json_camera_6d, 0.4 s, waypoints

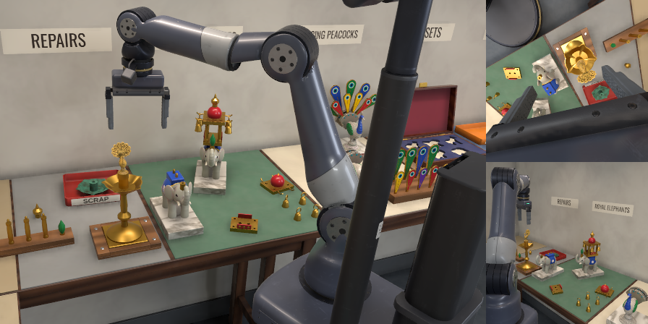R -243 -91 1181, -9 89 44, -96 3 -27, 109. Base. Camera 807, 8 -89 -45
{"arm": {"position": [-0.243, -0.091, 1.181], "rotation": [0.253, 0.451, -0.856, -0.963, 0.034, -0.267], "gripper": 0.109}, "base": [0.000, 0.000, 0.000]}

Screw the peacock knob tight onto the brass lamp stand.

{"arm": {"position": [-0.227, -0.090, 1.175], "rotation": [0.253, 0.449, -0.857, -0.964, 0.037, -0.265], "gripper": 0.109}, "base": [0.000, 0.000, 0.000]}
